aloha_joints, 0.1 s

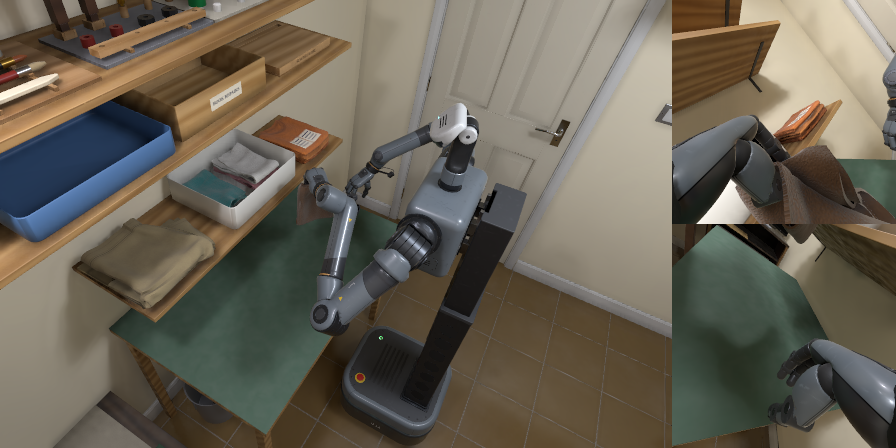R joints 26 88 -61 106 116 -26 -56, 458 -364 96, 1 -1 -100, 58 81 0, 36, tips 17 21 124, 26 73 125, 6 73 124, -15 73 121. L joints 23 44 -37 142 20 -56 34, 488 -3 403, 40 -36 -84, -62 57 -54, 6, tips 13 -25 123, 23 -46 124, 6 -48 125, -13 -48 121. Torso joints 748. Base. Camera -58 998 1365, 29 -64 -71, -88 -47 7
[0.397, 0.767, -0.651, 2.475, 0.356, -0.983, 0.596, 0.06, 0.013, -0.025, 0.123, 0.023, -0.046, 0.124, 0.006, -0.048, 0.125, -0.013, -0.048, 0.121, 0.456, 1.544, -1.057, 1.846, 2.026, -0.462, -0.985, 0.37, 0.017, 0.021, 0.124, 0.026, 0.073, 0.125, 0.006, 0.073, 0.124, -0.015, 0.073, 0.121, 0.748, 0.000, 0.000, 0.000]

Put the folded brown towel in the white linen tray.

[0.388, 0.723, -0.634, 2.496, 0.229, -1.032, 0.662, 0.00, 0.021, -0.060, 0.110, 0.022, -0.030, 0.115, 0.006, -0.038, 0.119, -0.013, -0.047, 0.121, 0.456, 1.544, -1.057, 1.846, 2.026, -0.462, -0.986, 0.38, 0.017, 0.021, 0.124, 0.026, 0.073, 0.125, 0.006, 0.073, 0.125, -0.015, 0.073, 0.121, 0.748, 0.000, 0.000, 0.000]
